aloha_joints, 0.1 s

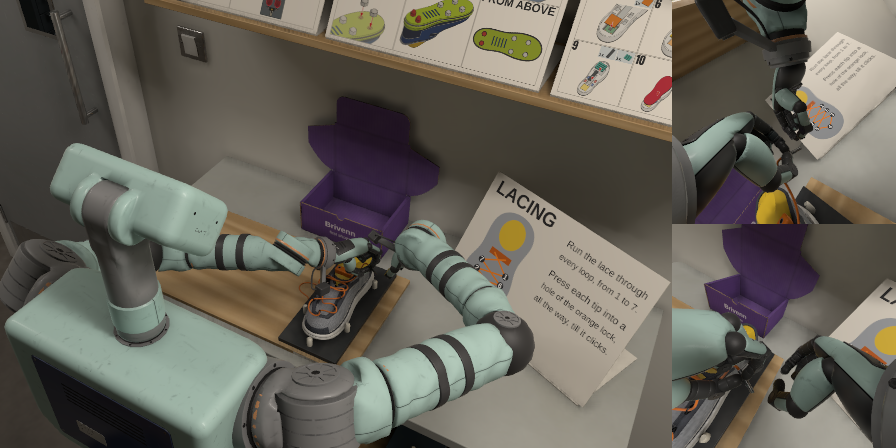R joints 70 49 -74 88 81 -55 84, 560 -101 156, -14 40 -91, 99 1 -15, 3, tips 15 28 91, 15 51 92, 5 36 62. L joints 52 24 -58 94 20 -53 74, 539 -66 167, 39 -33 -86, -76 41 -50, 0, tips 15 -32 90, 16 -44 92, 5 -38 53. Torso joints 357. Base. Camera -366 -492 1150, 66 37 -65, 49 -87 0
[0.906, 0.425, -1.018, 1.646, 0.353, -0.924, 1.288, 0.00, 0.015, -0.032, 0.090, 0.016, -0.044, 0.092, 0.005, -0.038, 0.053, 1.228, 0.856, -1.293, 1.542, 1.412, -0.952, 1.466, 0.04, 0.015, 0.028, 0.091, 0.015, 0.051, 0.092, 0.005, 0.036, 0.062, 0.357, 0.000, 0.000, 0.000]

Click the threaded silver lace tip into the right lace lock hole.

[0.933, 0.477, -1.065, 1.650, 0.312, -0.812, 1.212, 0.00, 0.016, -0.037, 0.088, 0.017, -0.040, 0.089, 0.005, -0.038, 0.053, 1.201, 0.847, -1.273, 1.522, 1.385, -0.889, 1.450, 0.04, 0.015, 0.028, 0.091, 0.015, 0.051, 0.092, 0.005, 0.036, 0.062, 0.358, 0.000, 0.000, 0.000]
